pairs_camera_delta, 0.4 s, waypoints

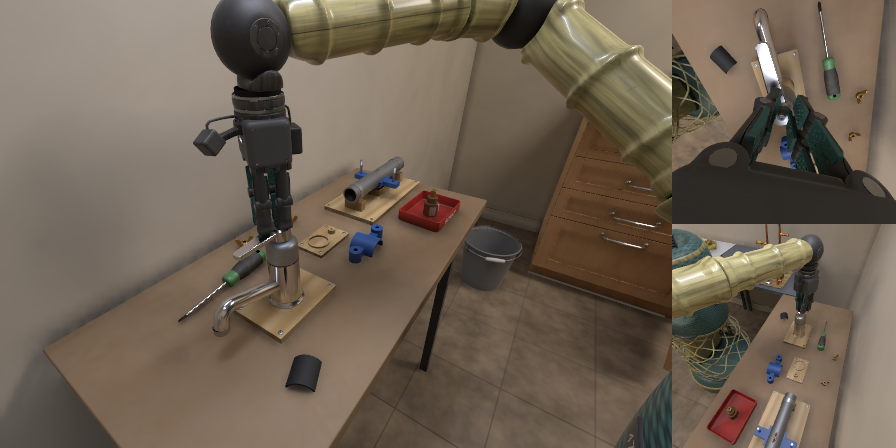R -96 -13 484, -1 85 52, -41 -48 78, 19. Camera 1199, 0 -86 -52

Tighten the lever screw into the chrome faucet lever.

position x=+7 y=+3 z=-5 rotation rx=+0.4 ry=-43.3 rz=-26.3
